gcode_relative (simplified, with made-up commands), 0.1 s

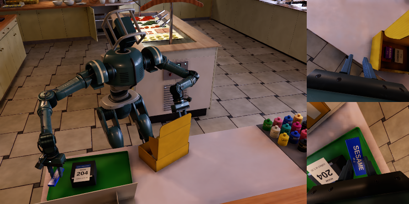R 377 -637 854, -1 -1 -100, -67 -74 1, 35. L 465 147 880, 50 -8 -86, -4 -100 7, 30. Base. Camera 1406 -795 1790, -69 52 -50, 61 79 -2

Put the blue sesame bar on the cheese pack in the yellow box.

T1 G91 G1 X3.8 Y16.8 Z10.5 A0.0 B0.0 C2.0 S32.6
